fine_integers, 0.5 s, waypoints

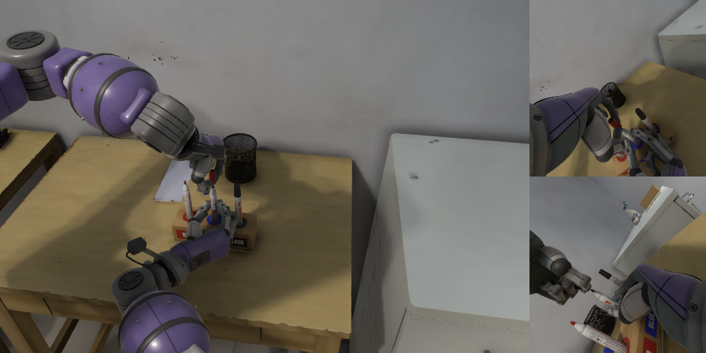R 549 139 836, 57 82 1, 82 -57 -4, 5, tips 19 37 124, 21 57 126, 9 57 125, -11 42 56. L 550 144 891, 0 0 -100, -76 -65 0, 1, tips 17 -35 106, 21 -56 108, 7 -45 63, -11 -43 56. Base. Camera 280 -439 1428, 43 64 -63, 83 -56 0
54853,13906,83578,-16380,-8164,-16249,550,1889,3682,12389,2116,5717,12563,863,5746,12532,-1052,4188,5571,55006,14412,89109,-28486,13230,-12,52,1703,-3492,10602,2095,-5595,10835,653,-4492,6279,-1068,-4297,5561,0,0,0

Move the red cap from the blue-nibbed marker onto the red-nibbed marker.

54820,13826,82613,-16503,-8126,-16086,0,2118,7539,10162,1962,3549,11551,435,3731,11425,-1044,4207,5594,55098,14457,90347,-28497,13226,5,0,1933,-4103,10333,2030,-4851,10399,656,-4420,6340,-1072,-4281,5562,3,-11,0
